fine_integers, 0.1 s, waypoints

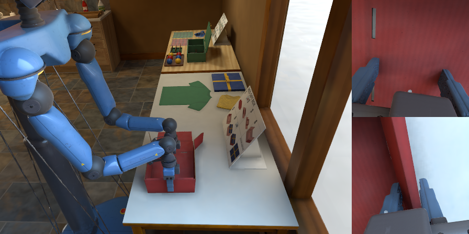R 469 -100 45, 1 -18 -98, 2 -98 18, 29. L 462 120 15, 0 0 -100, 0 -100 0, 94. Base. Camera 593 -882 974, -8 82 -56, 100 5 -6
46860,-10041,4494,29641,276,58,2927,46187,11955,1497,31413,76,59,9372,0,0,0

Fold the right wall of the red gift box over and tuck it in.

47016,-10168,4667,29379,285,-20,2327,46067,11975,572,31496,120,9,9400,49,18,-1
